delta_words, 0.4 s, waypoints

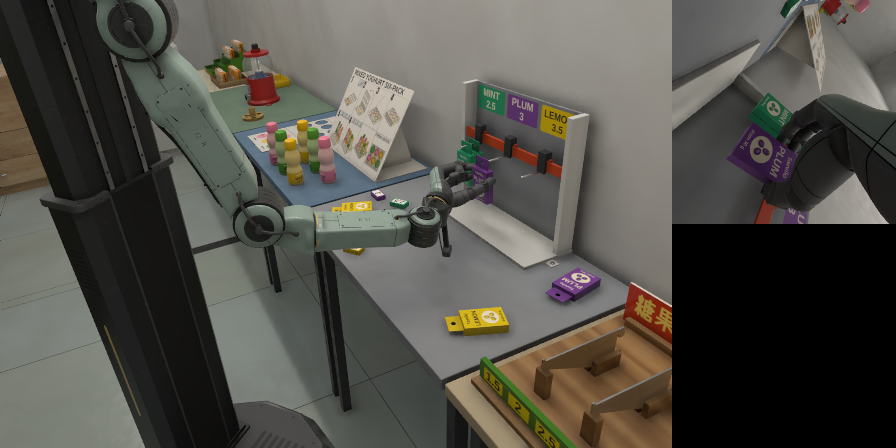R 291 558 1183, 91 -12 39, -40 -1 92, 51, tips 19 19 149, 31 89 150, 8 89 150, -13 51 67. Base. Camera 715, -5 48 87, 100 10 0

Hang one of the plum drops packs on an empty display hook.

R right 3 down 1 away 1 tipleft 1 close 15t500511499i499495499m500495499r500499501
